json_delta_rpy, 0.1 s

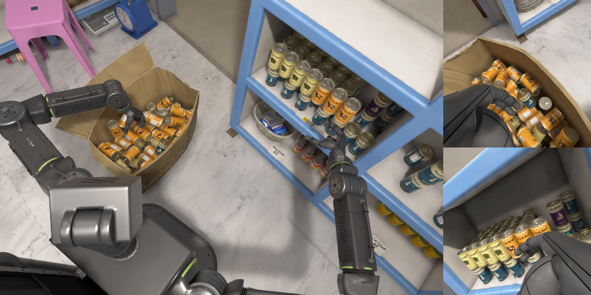R 621 -223 682, 29 90 -34, 95 -31 0, 72, tips 13 -3 104, 20 81 105, 6 81 105, -8 34 55, -18 33 50. L 373 368 418, -49 -9 -87, -87 4 49, 66, tips 13 0 105, 20 -79 105, 5 -79 105, -8 -34 56, -17 -33 50. Base. Camera 87 -184 1364, 40 21 -89, 58 -81 7

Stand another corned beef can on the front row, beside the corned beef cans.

{"right": {"position": {"x": -0.6, "y": 0.0, "z": 0.5}}, "left": {"position": {"x": -0.4, "y": -0.1, "z": 0.4}, "grip": 0.81}, "base": {"forward": 1.7, "left": 0.6, "turn_left": -0.4}}
